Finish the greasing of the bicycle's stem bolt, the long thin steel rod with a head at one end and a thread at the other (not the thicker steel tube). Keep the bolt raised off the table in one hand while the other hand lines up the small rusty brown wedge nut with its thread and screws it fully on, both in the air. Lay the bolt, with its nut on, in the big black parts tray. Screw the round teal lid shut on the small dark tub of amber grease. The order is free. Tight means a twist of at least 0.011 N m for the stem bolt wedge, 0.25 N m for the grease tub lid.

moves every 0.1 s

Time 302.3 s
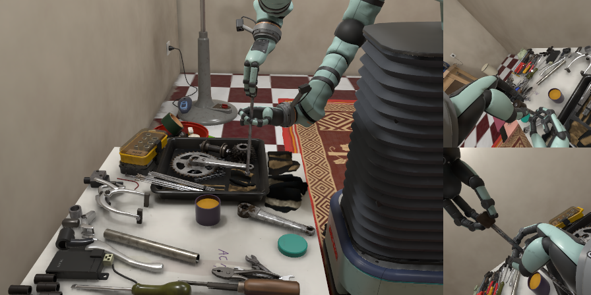C527 R517596467456500410410500544000t515533589i518541590m505537556e595560544 L518576470494600498530503595013t512474604i517450605m504448605e533508426

R501501500t501503499i498498499m500500501
Rt500495502i498508501m500499503
Rt500490503i498513501m500498505
Rt500491501m500498505
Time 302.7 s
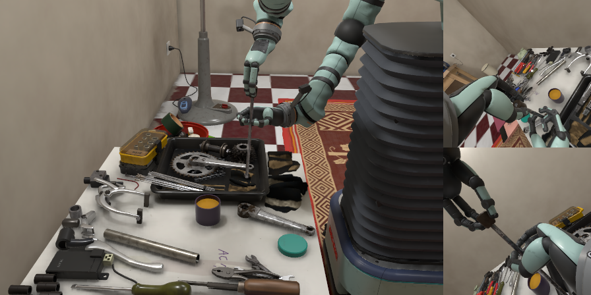C527 R517596467456500410410500544003t515528591i515550591m505536559e595560544 L518576470494600498530503595013t513474604i517450605m504448605e533508426

Rt500492500i499508500m500500505
Rt500497499i499503500m500501503
Rt500499500
Rt500501500
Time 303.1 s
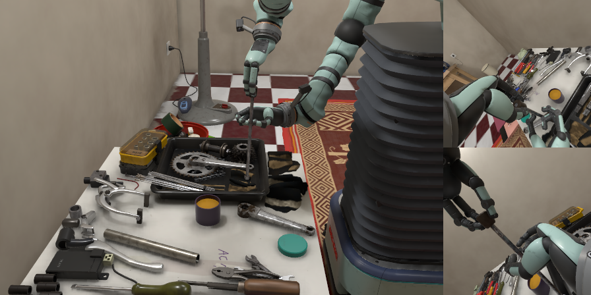C527 R517596467456500410410500544010t515523590i514555591m505536563e595560544 L518576470494600498530503595013t513474604i517450605m504448605e533508426

hold
hold
hold
R501500501
